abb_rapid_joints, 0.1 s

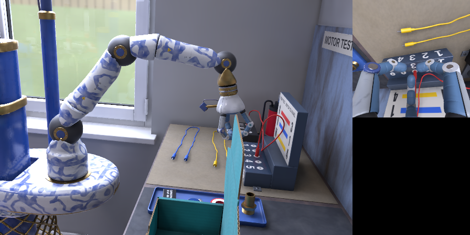R joints -5 29 0 71 -5 68 -41, 634 27 106, 22 -7 -97, 67 74 10, 23, tips 0 -19 133, 17 10 133, -17 10 133. Torso joints 335. Base. Camera 530 -1001 496, -9 95 -31, 99 11 6
MoveAbsJ [-5.1,28.9,-0.3,71.0,-5.2,67.7,-41.2], vmax, fine, tool0;
g_MoveTo 23.1;
Set_thumb [0.0,-19.2,132.6];
Set_index [17.2,10.0,132.8];
Set_middle [-17.0,9.7,132.6];
Set_torso [335.2];
Set_base [0.0,0.0,0.0];

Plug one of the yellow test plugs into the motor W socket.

MoveAbsJ [-10.0,29.9,0.0,71.4,-12.2,72.9,-45.1], vmax, fine, tool0;
g_MoveTo 23.2;
Set_thumb [0.0,-19.9,132.8];
Set_index [17.5,10.4,132.4];
Set_middle [-17.1,9.7,132.5];
Set_base [0.1,0.0,0.0];
